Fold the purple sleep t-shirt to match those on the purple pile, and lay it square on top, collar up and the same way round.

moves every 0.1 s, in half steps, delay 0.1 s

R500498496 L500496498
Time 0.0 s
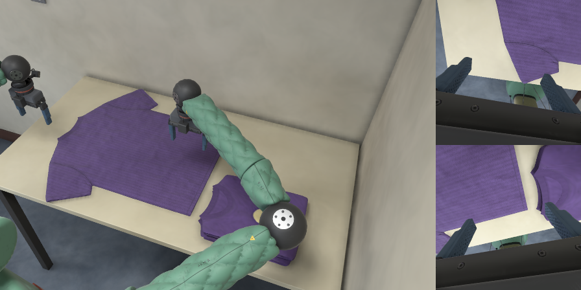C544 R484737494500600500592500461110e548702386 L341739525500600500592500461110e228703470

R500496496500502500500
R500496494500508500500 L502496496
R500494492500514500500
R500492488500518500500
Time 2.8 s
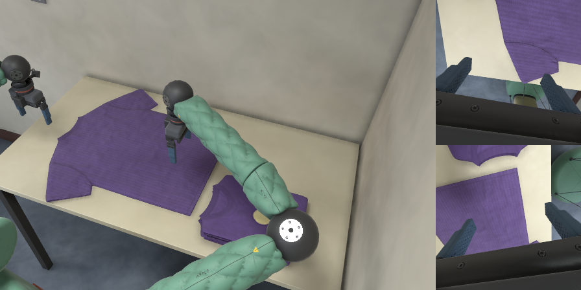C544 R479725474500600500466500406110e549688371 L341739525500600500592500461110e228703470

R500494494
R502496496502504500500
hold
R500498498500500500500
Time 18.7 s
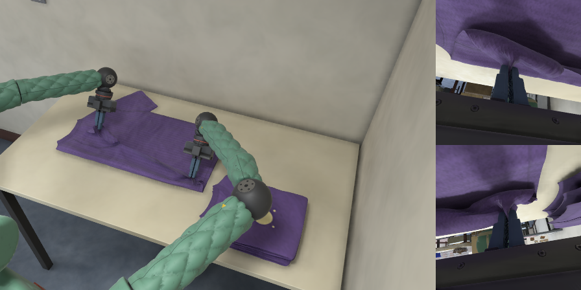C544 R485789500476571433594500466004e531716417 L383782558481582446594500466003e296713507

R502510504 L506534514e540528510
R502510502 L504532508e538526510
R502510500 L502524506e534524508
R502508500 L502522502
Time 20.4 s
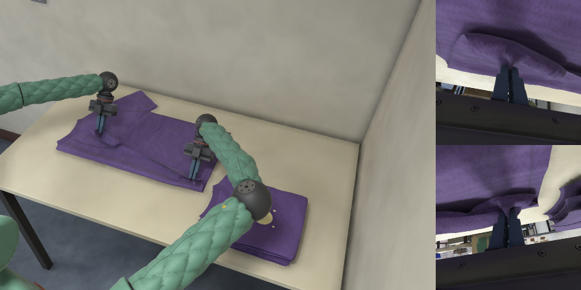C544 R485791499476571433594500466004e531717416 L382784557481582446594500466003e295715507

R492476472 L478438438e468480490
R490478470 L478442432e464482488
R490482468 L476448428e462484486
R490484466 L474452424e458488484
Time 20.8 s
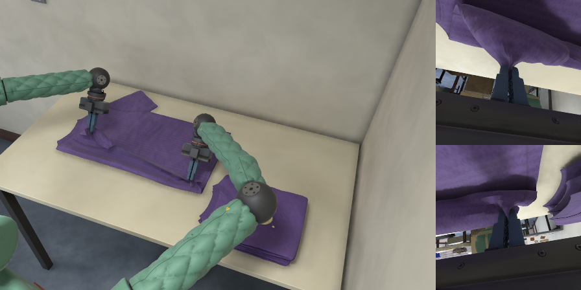C544 R483786494476571434594500466004e534714412 L378772544481582446594500466003e284708503

R490484464 L472458420e458492484
R490486466 L476464426e466492486
R490490472 L480474438
R494494480 L486482452
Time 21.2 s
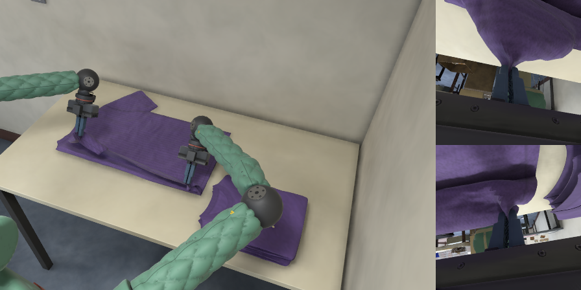C544 R481783487476571434594500466004e537712408 L372764529481582447594500466003e271704498

R496496486 L490488468
R500496494 L498494490
R502498500 L504500508
R504500506e488506518 L510506524
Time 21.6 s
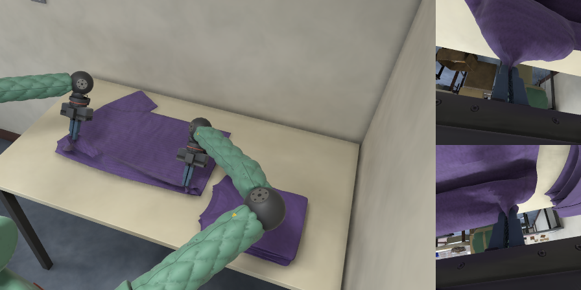C544 R480783484476571433594500466004e539712406 L370761522481582446594500466003e267703496

R506502508e486508522 L514512534
R506504512e486512522 L518518544
R506506514e486516522 L520524550
R506508514e484518526 L520528552
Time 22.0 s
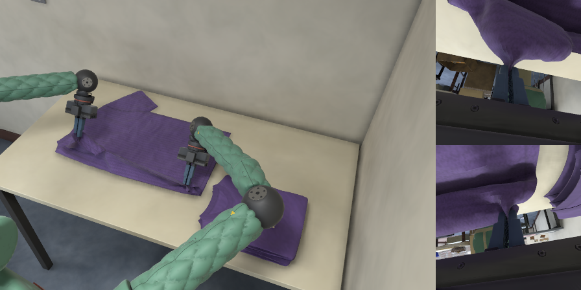C544 R480784486476571433594500466004e537712408 L373765530481582446594500466003e272705499

R508508514e484518526 L520534554
R506510514 L518540550
R506512514 L518542548
R506512512 L516546544e562530524
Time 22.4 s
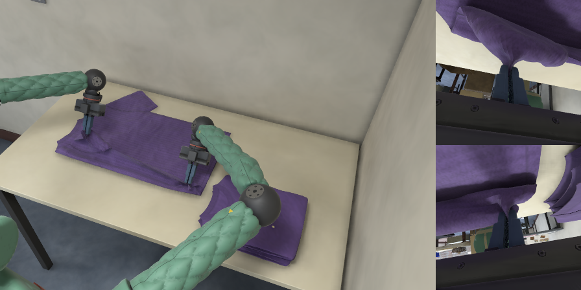C544 R482786490476571433594500466004e536713410 L377772541481582446594500466003e281708503

R506512510 L516546540e558528520
R504514508 L514548534e552534518
R504514506 L512548528e552534518
R502512504 L508544522e546534516
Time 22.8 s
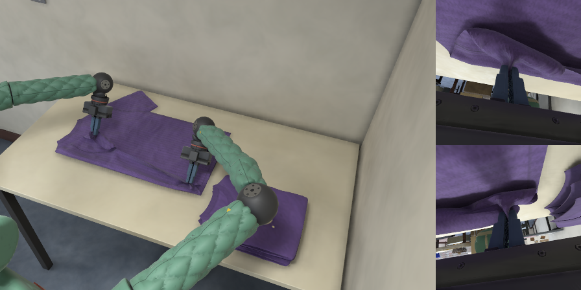C544 R483789493476571433594500466004e534715412 L380783550481582446594500466003e289713506

R502510502 L506534516
R502506502 L504524508
R500502500 L502516504
R500500498 L502506502
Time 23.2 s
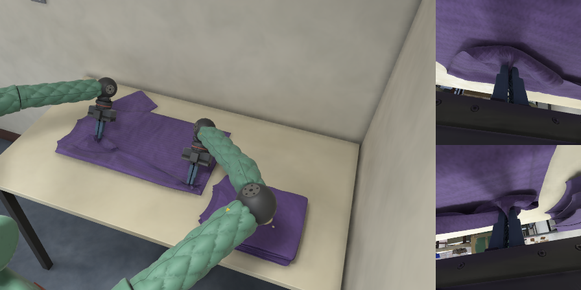C544 R483792494476571433594500466004e534717413 L381791554481582446594500466003e294718507

hold
hold
hold
R500498498500500500514 L500498498500500500514
hold
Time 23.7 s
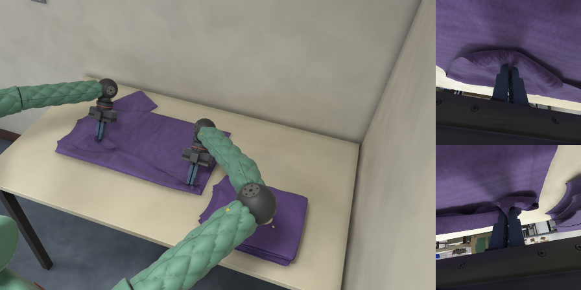C544 R483792494476571433594500466004e534717414 L382792555481582446594500466003e294718508

hold
R500496498
hold
hold
R502498502 L502496500
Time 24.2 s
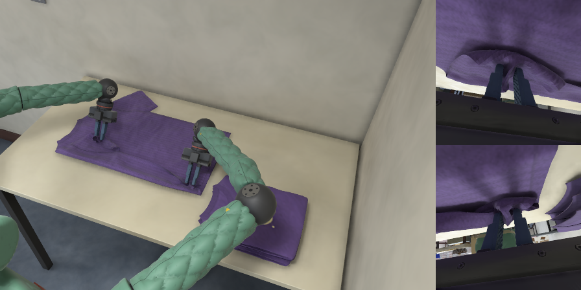C544 R483792494476571433594500466018e534717414 L382793555481582446594500466017e294718508

R504498508 L504496508
R506496516 L506496516
R510494524 L510494524
R512494530e470514536 L512492530
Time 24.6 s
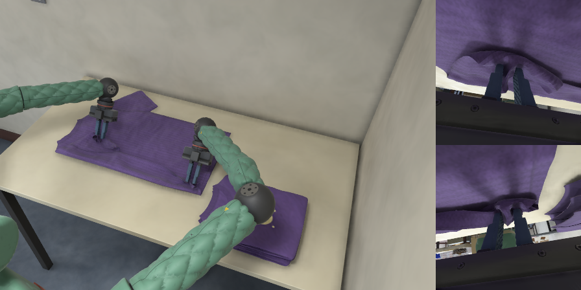C544 R484792496476571433594500466018e533718415 L382792557481582446594500466017e296719508

R514492534e466514540 L514492534
R512490536502500500500e466514538 L514490534502500500500
R512490532506500500500 L512488530506500500500
R512486526508500498500 L510484526508500498500
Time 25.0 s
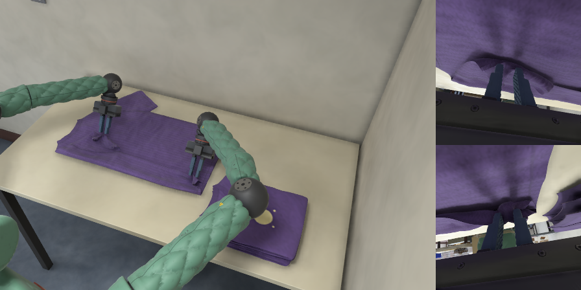C544 R487791504476571434594500466018e528718420 L385791564481582446594500466017e303720509

R510484524508500496500 L510482524510500496500
R510482524510500496500 L510480524510500496500e538504504
R508480522510500496500 L508480522510500498500e540498504
R508478520510500496500 L508478520510500498500
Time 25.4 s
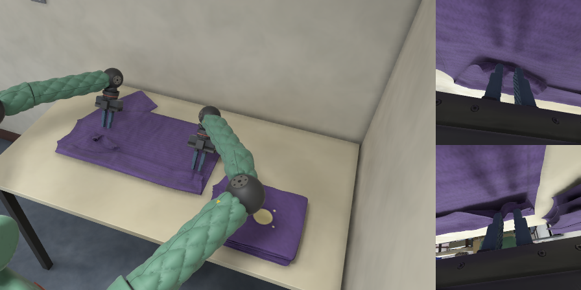C544 R489789510477575438594500466018e526717422 L387789570483585451594500466017e306718509

R508476518510500496500 L506476516510500496500
R506476514510500496500 L506476512510500496500
R504476508508500498500 L504476508508500498500
R504482504506500498500 L502478506506500498500
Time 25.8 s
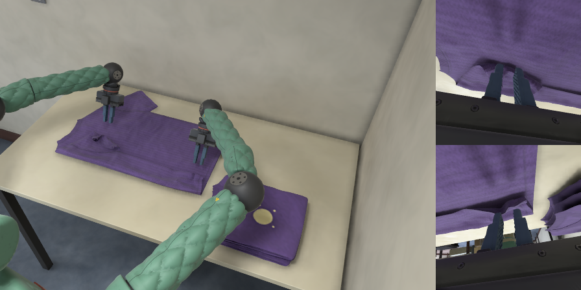C544 R490784514479580443594500466018e526714422 L389785574485589457594500466017e307715509

R502486502504500498500 L502484502504500498500
R500490500 L502490500
R500494498502500500500 L500494498502500500500
hold
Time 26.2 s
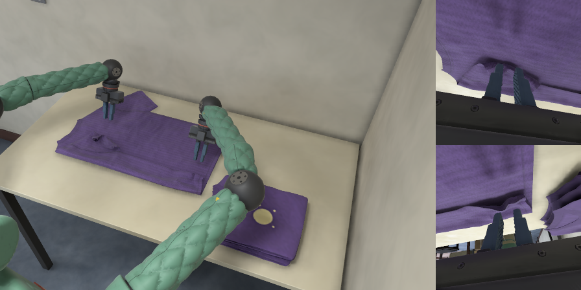C544 R491782515480582446594500466018e526712421 L389782576486590460594500466017e307714509

hold
R500496498
hold
L500496498500500500522
L498494494504500498500
